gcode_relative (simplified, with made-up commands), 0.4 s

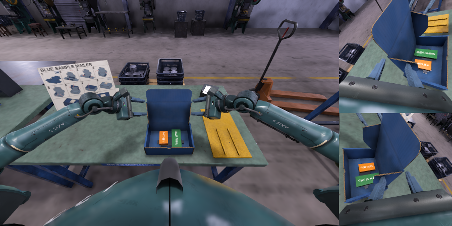R 506 -120 215, 49 65 -59, 84 -18 51, 54. L 505 128 214, 51 -65 -57, -83 -20 -51, 54. Base. Head 0 46. Camera 110 0 584, 70 0 -72, 0 -100 0

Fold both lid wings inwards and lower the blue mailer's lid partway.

T1 G91 G1 X3.2 Y-0.6 Z-1.8 A3.3 B2.4 C-0.4 S53.7
T2 G91 G1 X3.2 Y0.1 Z-1.4 A-3.1 B2.2 C-0.2 S54.0
